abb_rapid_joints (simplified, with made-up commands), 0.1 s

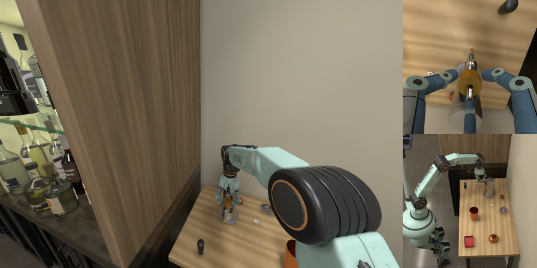R joints -7 28 75 -1 68 -36, 554 68 210, -1 0 -100, 72 69 0, 42, tips 0 -29 147, 25 15 147, -25 15 147. Torso joints 258. Camera 67 207 727, 94 -3 -34, -3 -100 0
MoveAbsJ [-7.0,28.4,75.3,-1.1,67.9,-36.4], v10, fine, tool0;
g_MoveTo 42.5;
Set_thumb [0.0,-29.1,146.6];
Set_index [25.1,14.9,146.8];
Set_middle [-25.3,14.9,146.5];
Set_torso [257.8];

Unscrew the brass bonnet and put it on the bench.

MoveAbsJ [-7.0,28.3,75.4,-0.9,67.8,-8.5], v10, fine, tool0;
g_MoveTo 42.7;
Set_thumb [0.0,-28.4,146.6];
Set_index [25.7,15.4,146.9];
Set_middle [-25.4,15.0,146.5];
